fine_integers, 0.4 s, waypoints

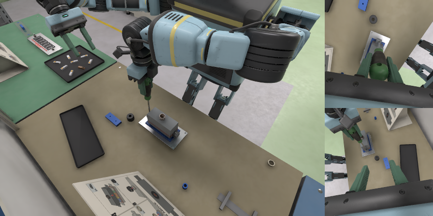R 503 -261 1164, 6 65 -75, 100 -9 1, 49. L 427 -52 1053, 0 1 -100, -99 -15 0, 33. Base. Camera 731 288 1504, -47 -41 -78, -65 76 -1
50301,-26096,116441,-18916,-17378,-7155,4859,42659,-5198,105267,-23833,20388,165,3269,0,0,0

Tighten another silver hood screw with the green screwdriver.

50328,-26014,116578,-18958,-17364,-7155,4859,42520,-5112,105177,-16419,26811,71,43,58,-6,-2
